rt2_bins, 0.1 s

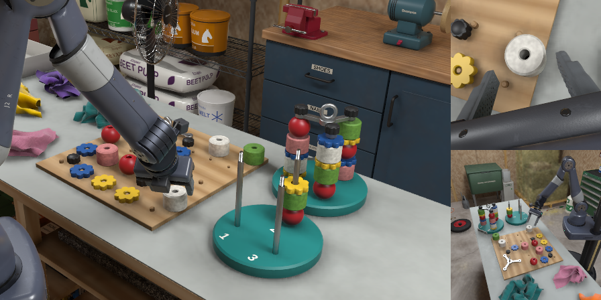R 473 78 79, 37 48 -80, 79 -61 0, 70. Base. Camera 49 -909 719, 43 78 -45, 88 -47 4

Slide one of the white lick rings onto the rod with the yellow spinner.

0 132 134 119 128 128 128 92 128 128 128
